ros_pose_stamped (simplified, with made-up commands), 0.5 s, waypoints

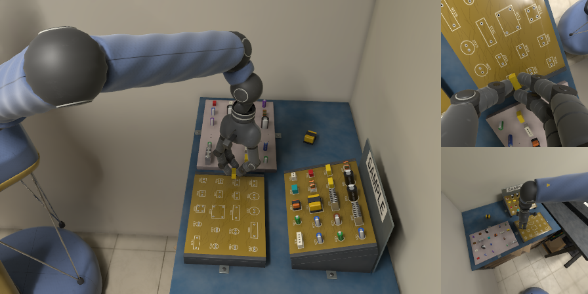R 463 -721 79, -5 5 -100, -18 98 6, 3, tips 0 -14 177, 15 13 179, -15 10 177. Base. Camera -196 -1270 928, 55 50 -67, 68 -73 0
pose: {position: {x: 0.4632, y: -0.7212, z: 0.0786}, orientation: {x: 0.089, y: -0.995, z: -0.026, w: 0.023}}
gripper: {position: 0.0028}
thumb: {thumb_x: 0.0000, thumb_y: -0.0137, thumb_z: 0.1769}
index: {index_x: 0.0152, index_y: 0.0134, index_z: 0.1787}
middle: {middle_x: -0.0152, middle_y: 0.0098, middle_z: 0.1773}
base: {forward: 0.0000, left: 0.0000, turn_left: 0.000}

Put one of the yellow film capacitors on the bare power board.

pose: {position: {x: 0.4417, y: -0.7577, z: 0.0588}, orientation: {x: 0.085, y: -0.996, z: -0.024, w: 0.027}}
gripper: {position: 0.0000}
thumb: {thumb_x: 0.0000, thumb_y: -0.0119, thumb_z: 0.1761}
index: {index_x: 0.0152, index_y: 0.0095, index_z: 0.1774}
middle: {middle_x: -0.0152, middle_y: 0.0102, middle_z: 0.1777}
base: {forward: -0.0004, left: 0.0004, turn_left: 0.000}
